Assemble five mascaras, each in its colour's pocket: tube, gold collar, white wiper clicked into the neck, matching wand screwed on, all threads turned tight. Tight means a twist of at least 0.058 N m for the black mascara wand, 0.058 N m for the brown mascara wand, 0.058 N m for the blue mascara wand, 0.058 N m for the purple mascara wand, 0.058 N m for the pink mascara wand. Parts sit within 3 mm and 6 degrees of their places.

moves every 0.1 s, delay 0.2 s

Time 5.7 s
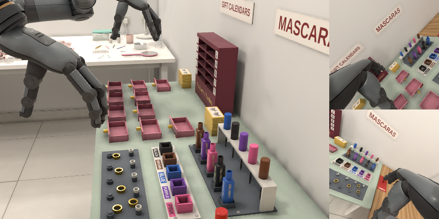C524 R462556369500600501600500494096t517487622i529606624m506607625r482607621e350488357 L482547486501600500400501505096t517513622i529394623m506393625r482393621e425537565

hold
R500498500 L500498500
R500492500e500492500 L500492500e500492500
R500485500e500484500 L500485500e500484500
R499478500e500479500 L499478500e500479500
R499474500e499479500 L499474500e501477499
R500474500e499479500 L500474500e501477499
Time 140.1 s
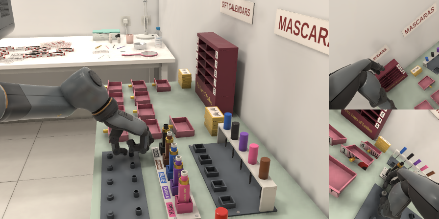C524 R481615436499600500599501515012t517527608i526566609m506544575r487540567e418539354 L496517510501600500401501488096t517513622i529394623m506393625r482393621e427507578

hold
Ri500495500
Ri500495500
Ri500495500
Rt500501500i500495500
Rt500503500i500495500
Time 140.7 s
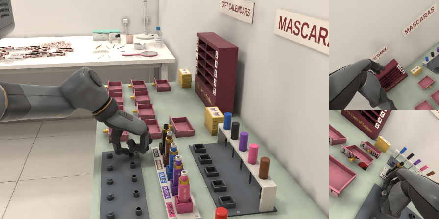C524 R481615436499600500599501515003t518531608i525558609m506544575r487540567e419539354 L496517510501600500401501488096t517513622i529394623m506393625r482393621e427507578

Rt500500499i500499499
Rt500502498i500498498m500500498r500500499
Rm500500497r500500497
R499498499t501503499i500497499
R499496499m500500497r500500497
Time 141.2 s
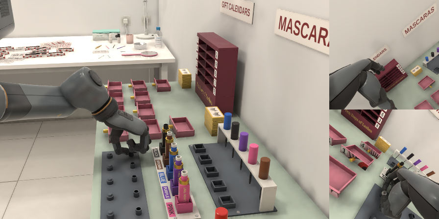C524 R481615436499600500599501515001t517532607i525556609m506544574r487540565e419539354 L496517510501600500401501488096t517513622i529394623m506393625r482393621e427507578

R500494500m500500497
R500491500t500502500m500500497r500501498
R501484500
R504476501
R512469503e510484498
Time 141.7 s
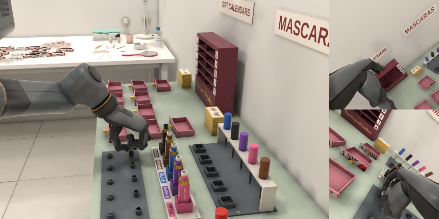C524 R481611436499600500599501515001t517532608i525556609m506544569r487541562e419537353 L496517510501600500401501488096t517513622i529394623m506393625r482393621e427507578

R524464505e517484502
R534467506e521488507
R539477507e523494511
R537489507
R529500505
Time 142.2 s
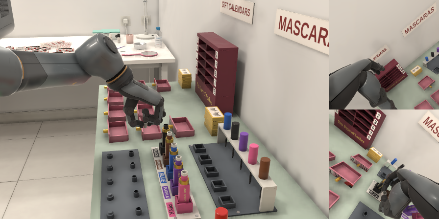C524 R495595439498600500599502515001t517532608i525555609m506544569r487541562e428531355 L496517510501600500401501488096t517513622i529394623m506393625r482393621e427507578

R517505503
hold
R500501500
hold
hold
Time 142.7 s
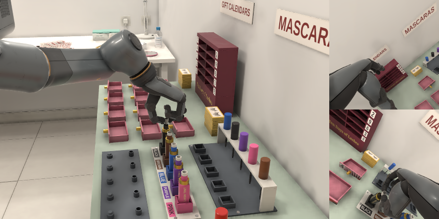C524 R504595440498600500599502515001t517532608i525555609m506544569r487541562e432532358 L496517510501600500401501488096t517513622i529394623m506393625r482393621e427507578

hold
R500501501
R500503501
R500505500
R500505500
R500504500
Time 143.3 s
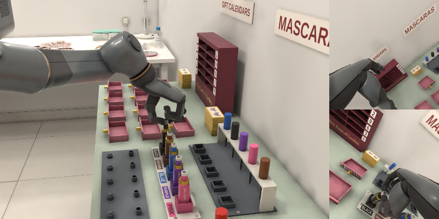C524 R503597440498600500599502516001t517532608i525555609m506544569r487541562e432533359 L496517510501600500401501488096t517513622i529394623m506393625r482393621e427507578

hold
hold
hold
Rt501501499i500499499
Rt500500499i500499500
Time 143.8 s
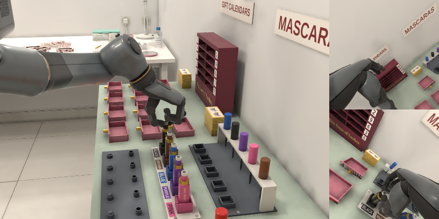C524 R503598440498600500599502515001t517532608i525555609m506544569r487541562e432534359 L496517510501600500401501488096t517513622i529394623m506393625r482393621e427507578

Rt500499500i500501500
Rt500498500i500502500
Rt500498500i500503500
Rt500497500i500503500
Rt500492501i501510500m500500502r500499502
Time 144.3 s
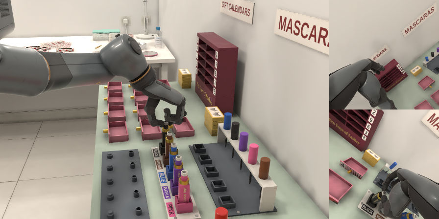C524 R503598440498600500599502515004t517530607i525557609m506544569r487541562e432534359 L496517510501600500401501488096t517513622i529394623m506393625r482393621e427507578

Rt500494501m500500504r500499503
Rt501497500m500500504r500499504
Rm500500503
Ri500501500m500500502r500500502
R500499500
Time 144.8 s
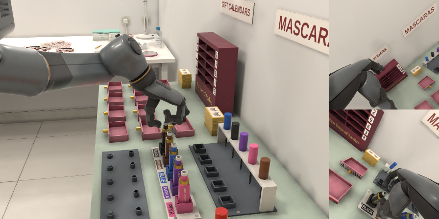C524 R503598440498600500599502515015t518524608i526567609m506544574r487540566e432534359 L496517510501600500401501488096t517513622i529394623m506393625r482393621e427507578

R497500501500500498500
R492501503500500496500
R488503505501500495500
R486503507501500495500
R489503505501500496500
R495504503
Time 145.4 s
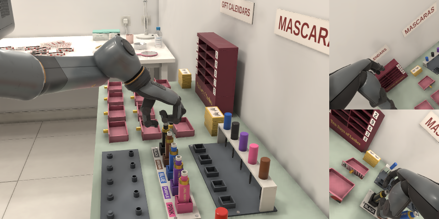C524 R500598442504600501599496515015t518524608i526568609m506544575r487540566e429536358 L496517510501600500401501488096t517513622i529394623m506393625r482393621e427507578

R499506501t499500500
R500507500
R498510498499500501500m500500501
R497513497499500503500
R497517497e500501501
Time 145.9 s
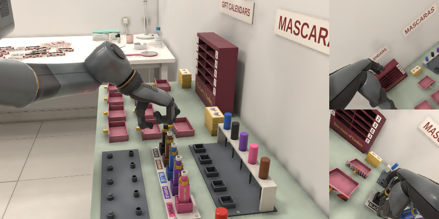C524 R498600443508600501598492515015t517525608i526568609m506544573r487540566e428538359 L496517510501600500401501488096t517513622i529394623m506393625r482393621e427507578

R497521496500501504500m500500503
R496522496500501505500
R495525495
R495526495500500506500
R503502499500500501500 L504502499
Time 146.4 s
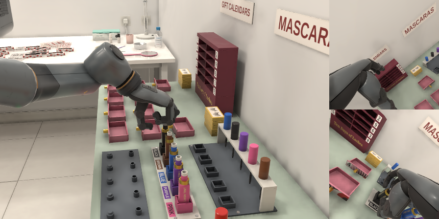C524 R498600443508600501598492516015t517525608i526568609m506544572r487540566e428538359 L495517510501600500401501488096t517513622i529394623m506393625r482393621e426507579

Rm500498505
hold
Rm500500502
hold
Rm500501502
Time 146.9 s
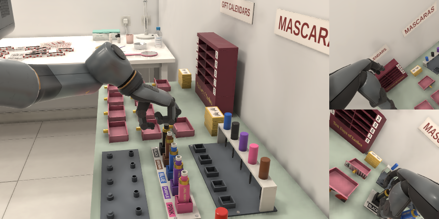C524 R499600443508600501598492516014t517525608i526568609m506543574r487540566e428538359 L496518510501600500401501488096t517513622i529394623m506393625r482393621e427507579

hold
R502501500m500501502
R504493500500498502500
R510484501500497504500
R518477502500496504500m500501500
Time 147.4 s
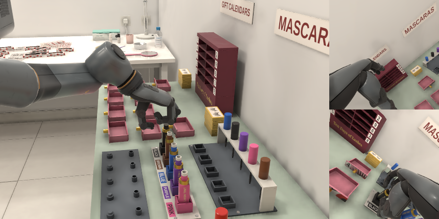C524 R499600443507600501598493516014t517525608i526568609m506543575r487540566e429537359 L496518510501600500401501488096t517513622i529394623m506393625r482393621e426507579

R522475502499496504500m500500499
R523477502499496504500m500500498
R520481503499497504500
R512489502
hold
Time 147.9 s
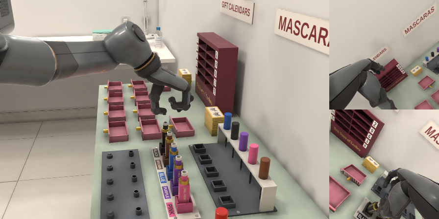C524 R509588444500600500597500523015t517525608i526568609m506544575r487540566e437530361 L496518510501600500401501488096t517513622i529394623m506393625r482393621e426507579

hold
hold
Rt500499502i500502503m500500502
Rt500492510i501512512m500502516
Rt500478515i502526515m500520538
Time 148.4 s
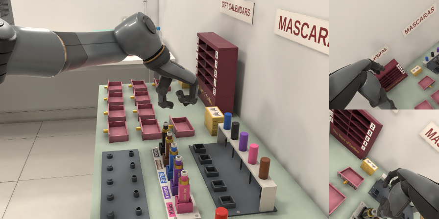C524 R511586444498600500597502524015t517525608i526568609m506544575r487540566e437529362 L496518510501600500401501488096t517513622i529394623m506393625r482393621e426507579

Rt500469512i502529510m500544545
Rt500472505i502522503m500553532
Rm500542512
Rt500493499i501506499m500525501
Rt500497499
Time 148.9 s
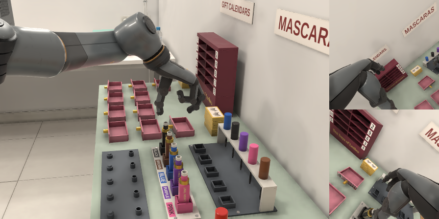C524 R511587444499600500597502524088t517492623i529602625m506590625r487540566e437529362 L496518510501600500401501488096t517513622i529394623m506393625r482393621e426507579

hold
Rt500503501i500499501m500499500
R502499500500497500500t500508502i499493501m500493500
R505497500500494500500t500513502i499489501m500488500e502492499
R510495501500492500500t500512501i499487500m500488500
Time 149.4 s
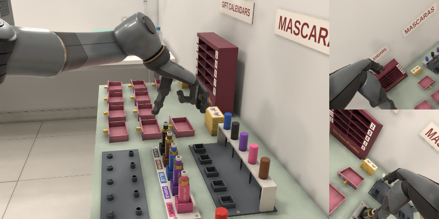C524 R511587444498600500597502524096t517489622i529604624m506606625r487540566e437529362 L496518510501600500401501488096t517513622i529394623m506393625r482393621e426507579

R513496501500492500500t500511500i499489500m500488500 L500500500
R514498501501492500500t500509500i499489500m500488500
R515499502501491500500t500510500i499488500m500488500
R515499502500491500500t500511500i499489500m500488500
R514499502500492499500t500509500i499489500m500488500
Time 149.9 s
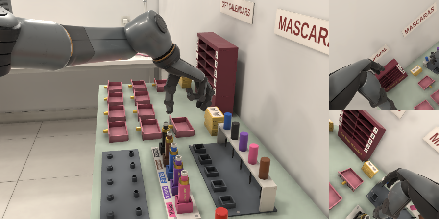C524 R517585445498600500592502538063t517506624i527585625m506587625r487540566e440526363 L496518510501600500401501488096t517513622i529394623m506393625r482393621e426507579

R514500502500492499500t500509500i499489500m500488500
R515500501500492500500t500509500i499494500m500495500
R514501501500492500500t500509500i500496500m500495500
R514501502500491500500t500502499i500496499m500496499r500500499
R514501502500491500500t500501500i500499500m500499500r500500501
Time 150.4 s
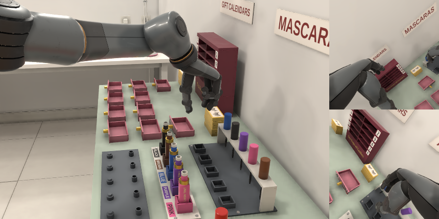C524 R525585446498600499585502553033t517521624i526570625m506571625r487540566e444524366 L496518510501600500401501488096t517513622i529394623m506393625r482393621e426507579

R515500502500492500500t500501500m500499500
R515501502501492500500t500502500r500500501
R515501501501492499500
R514502501500492499500
R514502502500492500500t500501500
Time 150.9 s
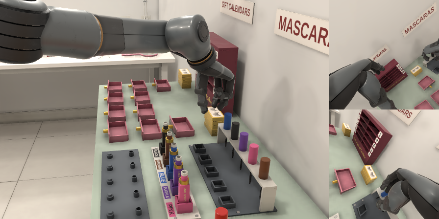C524 R533586447498600500575501566028t517524624i525568625m506568625r487540567e449523372 L496518510501600500401501488096t517513622i529394623m506393625r482393621e426507579

R514502502500492500500
R513502501500492500500
R510503501500492500500
R507503501500491500500
R504502500500494500500
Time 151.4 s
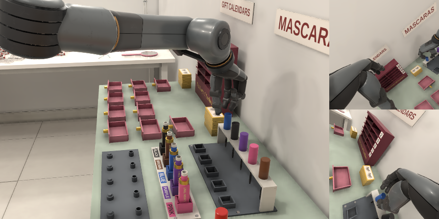C524 R540587448498600500564501577026t517525624i525568625m506568625r487540567e453524379 L496518510501600500401501488096t517513622i529394623m506393625r482393621e426507579

hold
hold
hold
Re503490499
Re505482499
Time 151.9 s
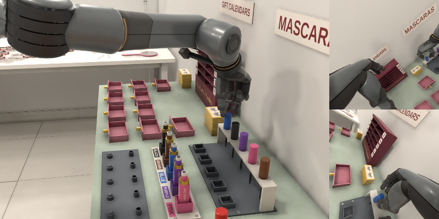C524 R541588448498600500558501581026t517525624i525568625m506568625r487540567e454524381 L496518510501600500401501488096t517513622i529394623m506393625r482393621e426507579

R500499500e505480500
R499500501e504480501
Re504480502
Re504485503
hold
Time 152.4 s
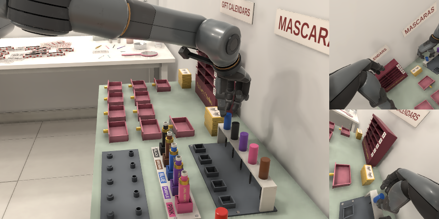C524 R542588448499600500559501581026t517525624i525568625m506568625r487540567e457514381 L496518510501600500401501488096t517513622i529394623m506393625r482393621e426507579

hold
hold
R500505499
R500510499
R500511500500500499500
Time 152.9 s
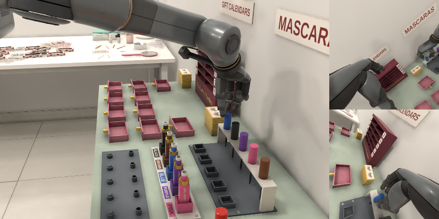C524 R542589448499600499558501581026t517525624i525568625m506568625r487540567e457513381 L496518510501600500401501488096t517513622i529394623m506393625r482393621e426507579

R500509501
hold
R500501500
hold
hold
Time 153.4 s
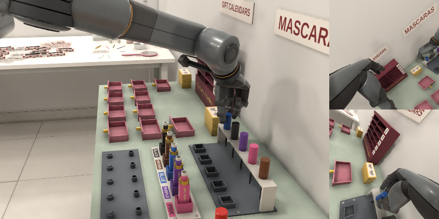C524 R542593448499600500559501581026t517525624i525568625m506568625r487540567e457515382 L496518510501600500401501488096t517513622i529394623m506393625r482393621e426507579

Rt500503500i500497500m500497500
Rt500505500i499494500m500495500
Rt500505500m500495500
Rt500505500i499494500m500495500
Rt500505500i499494500m500495500
Rt500505500i499494500m500495500
Rt500500499m500500499
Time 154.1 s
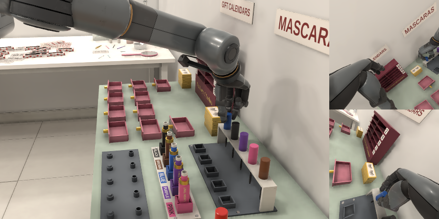C524 R542593448499600500558501581013t517531624i525561625m506562625r487540567e457515382 L496518510501600500401501488096t517513622i529394623m506393625r482393621e426507579

Rt500506498i500497499m500498499r500500499
Rt501512497i500496498m500496498r500500497
Rt501513497i500495498m500494498
Rt501510497i500496498m500495498r500500497
R500497501i500495498r500500497
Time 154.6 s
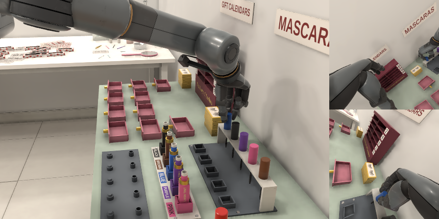C524 R542593448499600499558501581011t517533624i525559625m506561625r487540565e457515382 L496518510501600500401501488096t517513622i529394623m506393625r482393621e426507579

R500493502500499500500r500500497
R500483501500496500500r500500497
R500474500500492500500
R500466500500490500500r500500497
R498464499500490500500t501510497
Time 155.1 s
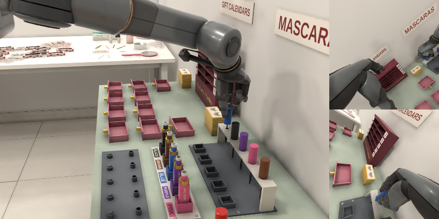C524 R542586448499600499553501585011t517533623i525559625m506561625r487540560e457512381 L496518510501600500401501488096t517513622i529394623m506393625r482393621e426507579

R491469492500491500500i500494498r500501498e497485490
R483478483500491500500m500494497r500501498
R475485474501490500500t501511497
R469487469501490500500t501513496i499493498m500493497r500501499
R467490467500490501500r500502499
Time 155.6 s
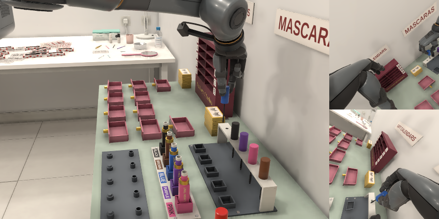C524 R535572442500600500537500593010t517533623i525559625m506561624r487541557e453506373 L496518510501600500401501488096t517513622i529394623m506393625r482393621e426507579

R467491468500490501500
R467493469501491500500
R467494469501491501500e473487476
R468495469500490501500
R471497471500490501500
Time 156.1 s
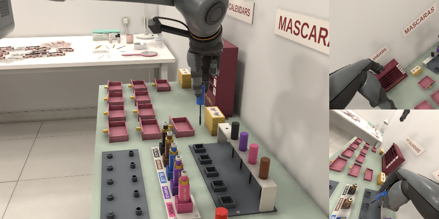C524 R518567425501600502520498598010t517533623i525559625m506561624r486543556e438501357 L496518510501600500401501488096t517513622i529394623m506393625r482393621e426507579

R476500476501490501500
R483501484501491500500
R491501492
hold
R500500500500499501500
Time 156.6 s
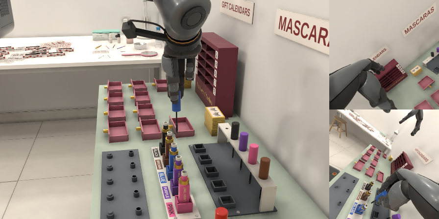C524 R506566414501600503505497600010t517533623i525559625m506561624r486543556e430498352 L496518510501600500401501488096t517513622i529394623m506393625r482393621e426507579

hold
hold
R500506498500501502500
R499512496500501503500
R499512497
